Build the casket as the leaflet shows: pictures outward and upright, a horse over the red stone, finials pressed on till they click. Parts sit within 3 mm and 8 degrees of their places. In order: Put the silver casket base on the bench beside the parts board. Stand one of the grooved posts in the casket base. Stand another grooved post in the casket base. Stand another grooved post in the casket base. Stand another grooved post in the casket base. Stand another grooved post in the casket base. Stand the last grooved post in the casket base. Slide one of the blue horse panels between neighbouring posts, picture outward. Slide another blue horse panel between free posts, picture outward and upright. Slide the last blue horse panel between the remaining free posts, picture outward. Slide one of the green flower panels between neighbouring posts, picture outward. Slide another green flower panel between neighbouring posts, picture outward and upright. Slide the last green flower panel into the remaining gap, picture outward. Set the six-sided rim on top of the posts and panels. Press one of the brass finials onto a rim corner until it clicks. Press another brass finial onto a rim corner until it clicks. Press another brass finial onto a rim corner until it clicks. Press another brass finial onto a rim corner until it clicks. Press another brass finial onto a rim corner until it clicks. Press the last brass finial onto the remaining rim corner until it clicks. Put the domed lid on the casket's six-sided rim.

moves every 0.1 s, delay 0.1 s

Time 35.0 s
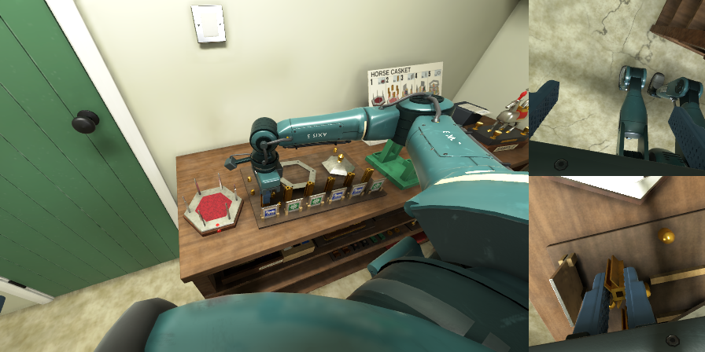C544 R501614341500600500471500596016e575547333 L411570256500600500587500549110e391492187 E471543

R497468501500499500500
R494460501500498500500
R484456503500495500500e486480505 Le501500500
R472456504499491500500
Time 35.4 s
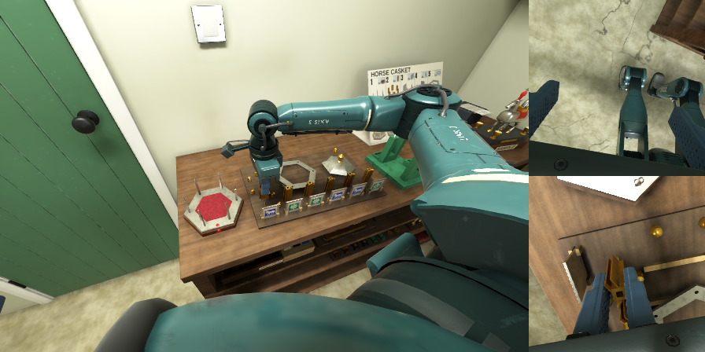C544 R499600341500600501469499595016e573541334 L411570256500600500587500549110e391492187 E471543

R460464506499488500500
R453475507500485500500
R448485508501483500500
R445492508500483500500
